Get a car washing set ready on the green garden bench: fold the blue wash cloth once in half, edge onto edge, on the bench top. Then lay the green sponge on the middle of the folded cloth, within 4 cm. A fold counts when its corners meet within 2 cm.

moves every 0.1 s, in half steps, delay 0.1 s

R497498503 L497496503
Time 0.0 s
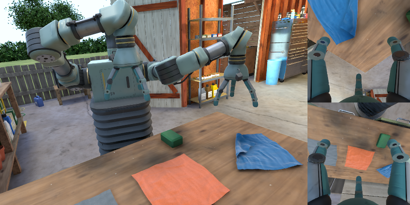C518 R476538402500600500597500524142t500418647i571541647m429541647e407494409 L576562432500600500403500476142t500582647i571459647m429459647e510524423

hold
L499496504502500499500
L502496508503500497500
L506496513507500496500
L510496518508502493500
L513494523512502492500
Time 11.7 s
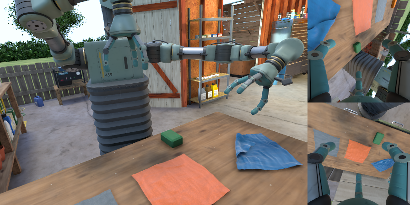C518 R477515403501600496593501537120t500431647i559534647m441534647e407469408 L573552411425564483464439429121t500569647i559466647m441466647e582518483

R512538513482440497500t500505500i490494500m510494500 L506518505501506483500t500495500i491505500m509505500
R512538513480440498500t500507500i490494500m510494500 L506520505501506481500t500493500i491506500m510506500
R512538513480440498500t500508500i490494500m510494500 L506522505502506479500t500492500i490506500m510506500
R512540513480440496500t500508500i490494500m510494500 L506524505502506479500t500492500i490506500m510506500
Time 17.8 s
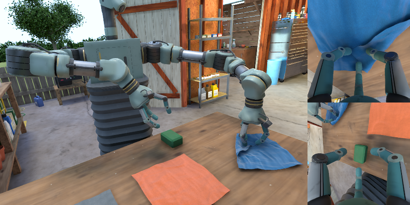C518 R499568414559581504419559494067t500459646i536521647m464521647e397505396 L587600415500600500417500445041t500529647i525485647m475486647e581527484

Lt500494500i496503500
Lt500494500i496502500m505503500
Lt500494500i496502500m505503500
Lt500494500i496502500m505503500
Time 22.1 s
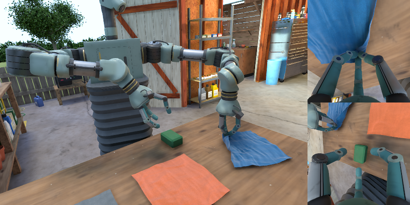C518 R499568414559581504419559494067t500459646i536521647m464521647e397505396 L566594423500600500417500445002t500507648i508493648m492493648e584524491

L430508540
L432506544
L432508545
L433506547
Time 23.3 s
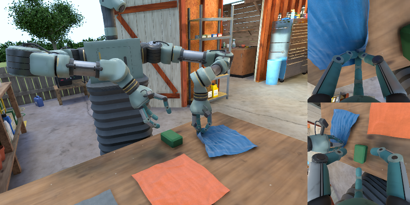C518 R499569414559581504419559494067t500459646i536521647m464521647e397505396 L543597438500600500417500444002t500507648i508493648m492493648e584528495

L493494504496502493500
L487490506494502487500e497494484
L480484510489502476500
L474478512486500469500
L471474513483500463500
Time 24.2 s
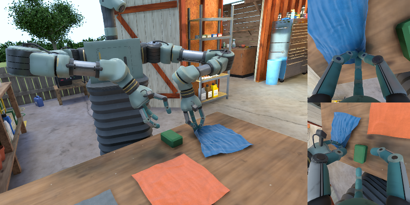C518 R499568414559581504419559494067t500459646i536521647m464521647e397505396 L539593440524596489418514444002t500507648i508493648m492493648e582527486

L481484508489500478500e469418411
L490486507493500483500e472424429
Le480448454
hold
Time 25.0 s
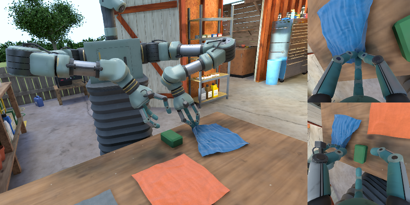C518 R499568414559581504419559494067t500459646i536521647m464521647e397505396 L536590441538591482421522443002t500507648i508493648m492493648e577513470

hold
Lt500492495i491507493m512509492
Lt500506498i503500497m498501496
Lt500515499i513495499m488495498
Lt500518499i514493500m486493499
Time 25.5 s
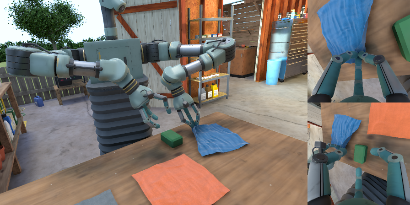C518 R499569414559581504419559494067t500459646i536521647m464521647e397505396 L536590441538591482421522443004t500509646i509494646m491494646e577513470

Lt500515500i513493501m487493501
Lt500507500i506497501m493496501
Lt500502500m498499500
hold
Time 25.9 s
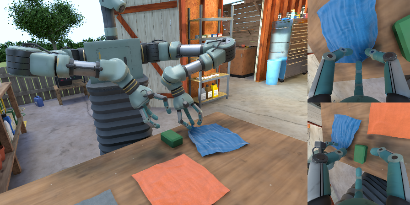C518 R499569414559581504419559494067t500459646i536521647m464521647e397505396 L536590441538591482421522443036t500526646i523487647m478487647e577513470

hold
L494488502504498505500t500503500i502498500m497498500
L489476503506498513500
L485460505511498522500
L483450505513500529500
L491452505517504535500i501500500
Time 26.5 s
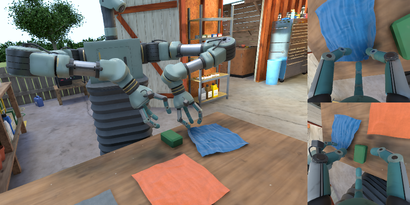C518 R499569414559581504419559494067t500459646i536521647m464521647e397505396 L535588442534593485420520443041t500529646i524485647m475486647e578512473

L502458501520508538500
L512468498520512538500
L518474497517512537500
L516478497513510529500
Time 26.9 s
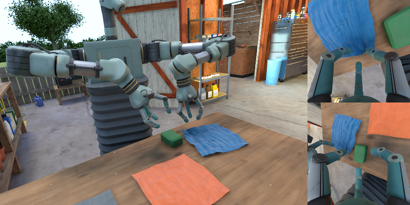C518 R499568414559581504419559494067t500459646i536521647m464521647e397505396 L534582442516599494416510447042t500529646i525485647m475485647e582509484

L512482498509508522500
L506488498
L502494499502502508500
hold
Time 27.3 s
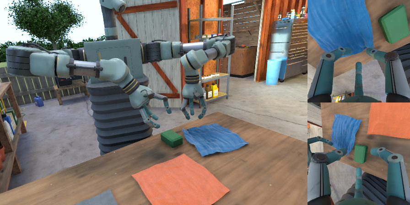C518 R499569414559581504419559494067t500459646i536521647m464521647e397505396 L537580442502600499412501452042t500529646i525485647m475485647e584509491

hold
hold
hold
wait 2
L499498502
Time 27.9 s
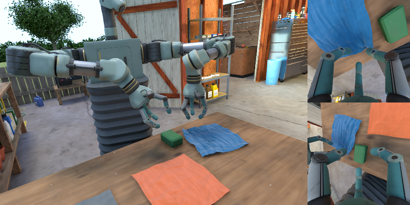C518 R499568414559581504419559494067t500459646i536521647m464521647e397505396 L537580442500600500412500452042t500529646i525485647m475485647e585509492

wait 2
L497502503500508500500
L494506502500516500500
L492512502502526499500
L492518502502534499500
L492522502500542500500
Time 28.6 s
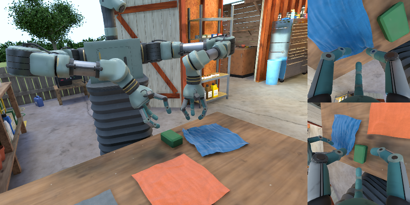C518 R499568414559581504419559494067t500459646i536521647m464521647e397505396 L537581442500600500410500457042t500529646i525485647m475485647e585510492

L492524502500546500500
L490526501500548500500
L490526503500550500500
L490526501500550500500
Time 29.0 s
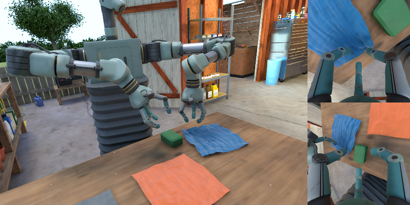C518 R499569414559581504419559494067t500459646i536521647m464521647e397505396 L536585442500600500402500479042t500529646i525485647m475485647e584511490

L490526503500550500500
L492524500499548498500
L492524502500548500500
L492522502500542500500e497502484
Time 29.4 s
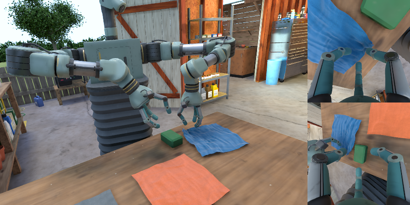C518 R499568414559581504419559494067t500459646i536521647m464521647e397505396 L535589442500600500400500505042t500529646i525485647m475485647e584512488

L492520502500536500500e498502486
L494524502500526500500e496504487
L494530502e496510487
L497536503
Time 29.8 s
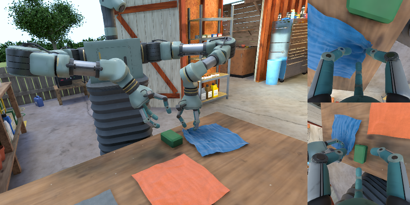C518 R499568414559581504419559494067t500459646i536521647m464521647e397505396 L534593442500600500403500525042t500529646i525485647m475485647e583512487

L496536501
hold
L497514503
hold
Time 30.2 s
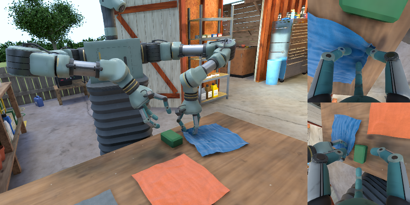C518 R499569414559581504419559494067t500459646i536521647m464521647e397505396 L534598442500600501404500528042t500529646i525485647m475485647e583514485

hold
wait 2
L498498501
L498500501
L498502501
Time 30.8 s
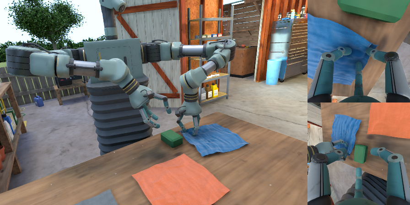C518 R499568414559581504419559494067t500459646i536521647m464521647e397505396 L534599442500600500404500528042t500529646i525485647m475485647e583515485

hold
L497504503
L497504503
hold
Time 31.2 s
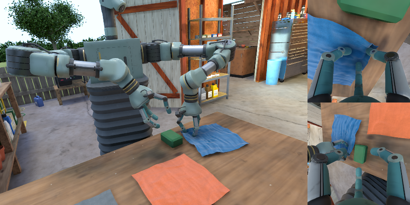C518 R499568414559581504419559494067t500459646i536521647m464521647e397505396 L534600442500600500404500528042t500529646i525485647m475485647e583515485

hold
L499502502
L499502502500500500500
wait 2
L497502503t500503500i502499500m498499500
L495502504t500506500i505498500m495498500
Li506497500m494497500
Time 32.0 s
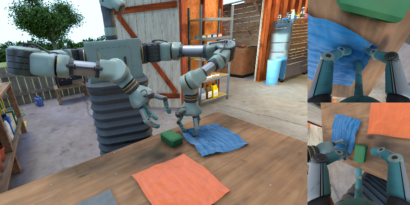C518 R499568414559581504419559494067t500459646i536521647m464521647e397505396 L534600442500600500404500528042t500529646i525485646m475485646e583515485

L492500502t500507501i507496501m493496501
Lt500507501i508496501m492496501
L492500502t500509501i509495501m491495501
Lt500509501i510495501m491495501
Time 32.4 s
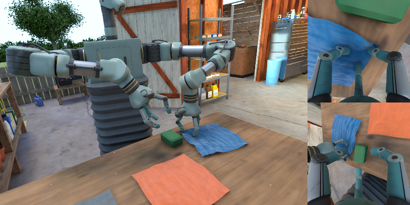C518 R499569414559581504419559494067t500459646i536521647m464521647e397505396 L533600442500600500404500528052t500534646i529483646m471483646e583516485

L493502504t500510500i510495500m491495500
Lt500509500i510495500m491495500
L493502504t500510500i510495500m490495500
Lt500508500i509496500m491496500
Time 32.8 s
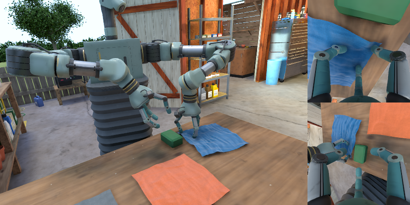C518 R499568414559581504419559494067t500459646i536521647m464521647e397505396 L533600442500600500404500528069t500543646i537479646m464479646e582516484

L495500504t500508500i509495500m490495500
L495500504i508496500
L495500504t500498500i498502500m502502500
Lt500487499i486509499m514508499
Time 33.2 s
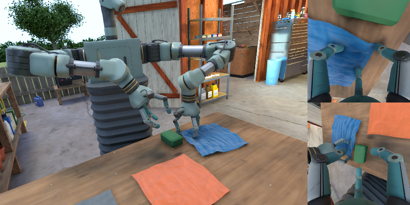C518 R499568414559581504419559494067t500459646i536521647m464521647e397505396 L532600442500600500404500528085t500552646i544475646m458475646e582516484

Lt500478497i474515495m525515495
L497500503t500475495i470517491m530518491
Lt500483496i481511494m519511494
Lt500492499i493504499m507504499
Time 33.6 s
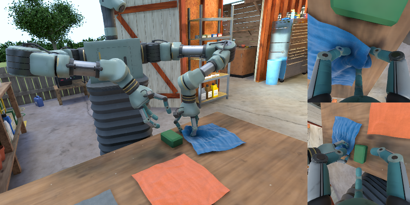C518 R499569414559581504419559494067t500459646i536521647m464521647e397505396 L532601442500600500404500528038t500532644i522487642m479488642e582516484

Lt500498502i501499504m498499504
Lt500501503i504497505m495497505
Lt500502503i504498504
L499490502500498500500i503498503m497498503
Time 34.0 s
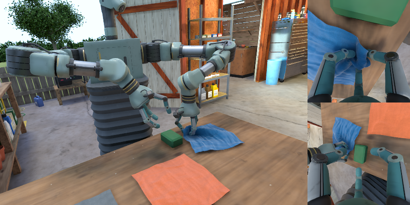C518 R499568414559581504419559494067t500459646i536521647m464521647e397505396 L532601442500600500404500528025t500524644i517490643m484491643e582516484

L502478501500492500500
L506462500500484500500i502499501m498499501
L510444499499476498500
L511432501500472500500m499500501
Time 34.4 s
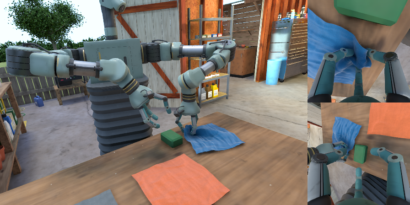C518 R499569414559581504419559494067t500459646i536521647m464521647e397505396 L532599442500600500403500525031t500526646i520488646m481489646e583515485

L513426500499470498500
L511430503500472500500m499500501
L511440501498476501500t500508501i509495501m492495500
L507456502500482500500t500516501i516491501m484491500
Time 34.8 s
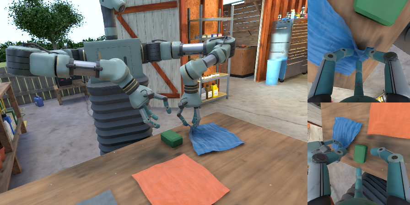C518 R499568414559581504419559494067t500459646i536521647m464521647e397505396 L534588442500600500401500511032t500526646i520488646m479489646e584511488

Lt500519501i518490501m482489500
hold
L498494501
hold
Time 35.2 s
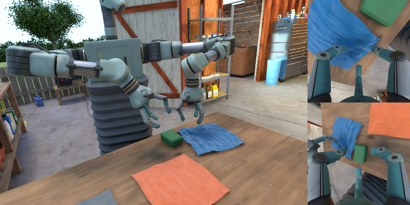C518 R499568414559581504419559494067t500459646i536521647m464521647e397505396 L536583442500600500400500503070t500544647i537479647m463479647e584509491

hold
L517502495500494500500t500496500i497502500m503502500
L540506486500486500500t500493499i492505498m508505499
L571512472500476500500t500497500i497501500m503502500
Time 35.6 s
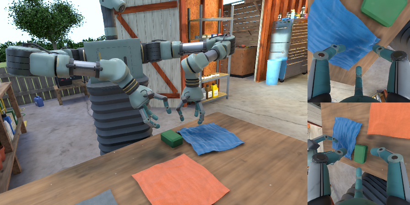C518 R499569414559581504419559494067t500459646i536521647m464521647e397505396 L536583442500600500400500502074t500545647i539478647m461477646e584509490

L595516461500468500500t500492498i491505498m509505498
L613520451500464500500t500501500i502499500m499499500
L619522450500462500500i502499500
L606526456499464498500m496498501
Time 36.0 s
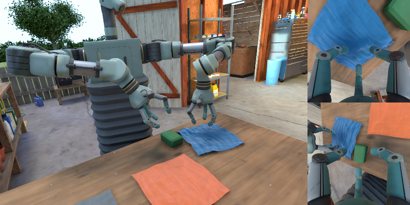C518 R499568414559581504419559494067t500459646i536521647m464521647e397505396 L548586437500600501401500488058t500538646i532482646m468482645e585510494

L586530466499470498500
L556538477498480499500
L531544486
L513548494
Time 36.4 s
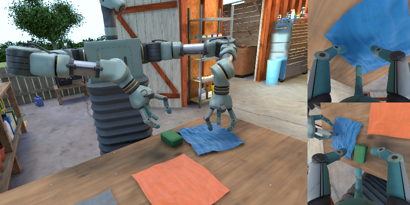C518 R499569414559581504419559494067t500459646i536521647m464521647e397505396 L563591430500600501404500471066t500542646i535480646m465480646e585512495

L504546499
L500532500
hold
hold
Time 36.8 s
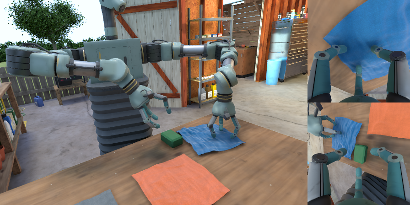C518 R499568414559581504419559494067t500459646i536521647m464521647e397505396 L565598429500600500405500470066t500542646i536480646m465480646e585515493

hold
L497498503
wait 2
L498500501
L498502501
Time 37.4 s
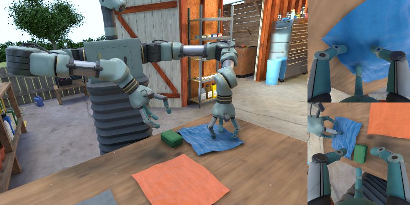C518 R499568414559581504419559494067t500459646i536521647m464521647e397505396 L565599429500600500405500470066t500542646i536480646m465480646e585516493

hold
L497504503
L497504503
L497504503
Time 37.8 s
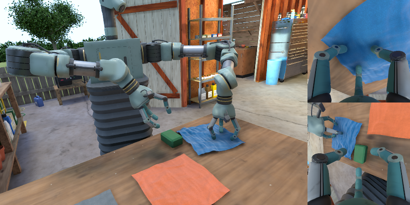C518 R499569414559581504419559494067t500459646i536521647m464521647e397505396 L565600429500600500405500470066t500542646i536480646m465480646e585516493

hold
hold
Li500500501m499500501
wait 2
R518502503500498500500 L515502487500506500500m498499501
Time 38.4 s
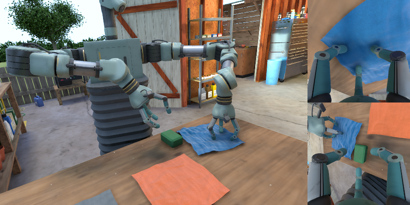C518 R499568414559581504419559494067t500459646i536521647m464521647e397505396 L565600429500600500405500470066t500542646i535480647m465479646e585516493

R539506505500496500500 L534502473500512500500i501499500
R569512508500494500500 L556502456500520500500
R593516512500492500500 L566500449500522500500
R608520513500490500500 L556478456500520500500
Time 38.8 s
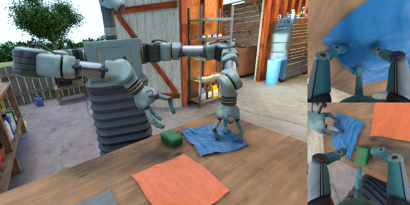C518 R505570415558581506419559492067t500459646i536521647m464521647e402506397 L570600425500600500403500475066t500542646i534480646m463480646e584516491

R615522514499490498500 L538456472499514502500i503499501m500498501
R608524513499490498500 L520442492497508509500m501499501
R596522515499492498500 L510440505494502516500i501500500m501500500
R582522515 L508450514494500529500i499500499m501501499
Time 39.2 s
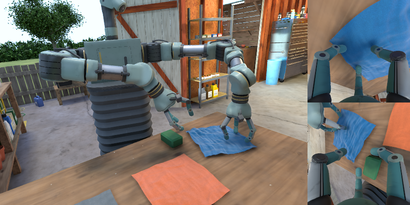C518 R522574416558581509420558488067t500459646i536521647m464521647e418510400 L577595421498600500402498483069t500542646i537479647m463478647e584514488

R571524514 L510460518493500540500
R564526512 L512468519491500547500i499500500
R559528509 L515472521492500550500
R557528510 L513476521492500548500
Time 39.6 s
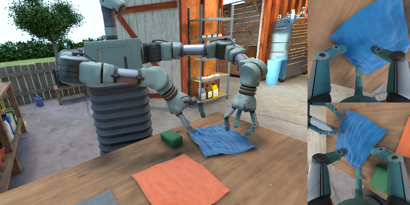C518 R534578418558581510420559487067t500459646i536521647m464521647e430515405 L578589423478598497404478483067t500542646i536479646m464479646e585514493

R553528511 L513478521491500547500
R547526511 L508480519493500538500
R541522511 L507484515494500529500
R528516508 L501488510497500518500
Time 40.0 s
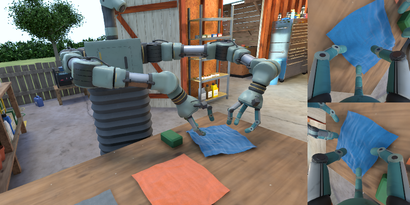C518 R543583420558581510420559487067t500459646i536521647m464521647e438519409 L580586426456589493412455484067t500542646i536479647m464479646e585515496

L499492504
hold
hold
hold
